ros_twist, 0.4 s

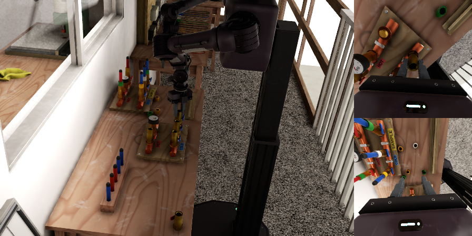R 380 -319 255, 0 0 -100, -100 -1 0, 46. L 295 -91 117, 0 0 -100, -82 -57 0, 25. Base. Camera 188 1592 1097, 6 -86 -51, -99 -10 6

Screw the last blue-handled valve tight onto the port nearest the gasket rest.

right_twist: {linear: {x: 0.000, y: 0.000, z: 0.000}, angular: {x: 0.00, y: 0.00, z: 0.00}}
right_gripper: {position: 0.046}
left_twist: {linear: {x: -0.001, y: -0.001, z: -0.001}, angular: {x: 0.02, y: -0.01, z: -2.20}}
left_gripper: {position: 0.000}
cmd_vel: {linear: {x: 0.000, y: 0.000}, angular: {z: 0.000}}
